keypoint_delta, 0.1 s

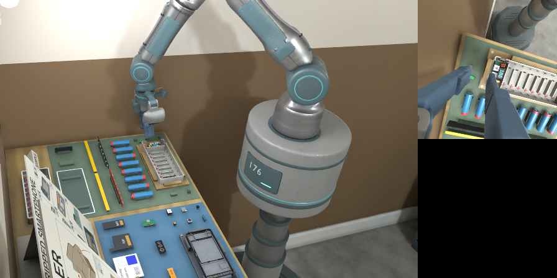R -94 897 1353, 13 99 5, 38 0 -92, 34. Base. Camera 958, 7 55 83, 99 -13 0

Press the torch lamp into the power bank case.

R500500500499499499499499499 B500500500
